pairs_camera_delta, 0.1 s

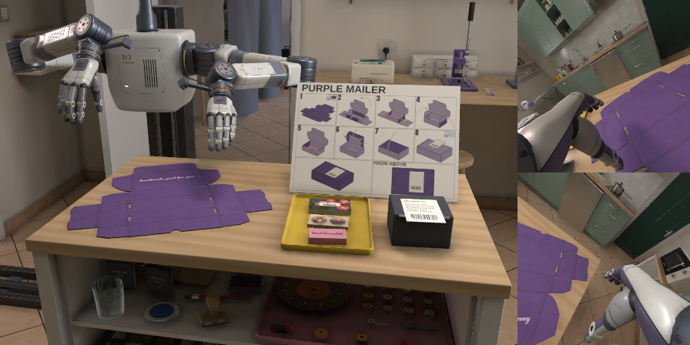R -438 -153 1394, 1 94 34, -20 34 -92, 96, tips 15 -12 123, 21 106 124, 4 106 125, -13 107 122, -28 104 102. L -119 -68 1401, -6 100 1, -12 -2 99, 96, tips 15 12 123, 21 -106 124, 4 -106 125, -13 -107 122, -28 -104 102. Base. Camera 541, -1 -94 -34

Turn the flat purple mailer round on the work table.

R: position x=+0 y=+0 z=+0 | L: position x=+2 y=+7 z=-2 rotation rx=-1.0 ry=-0.6 rz=+0.3
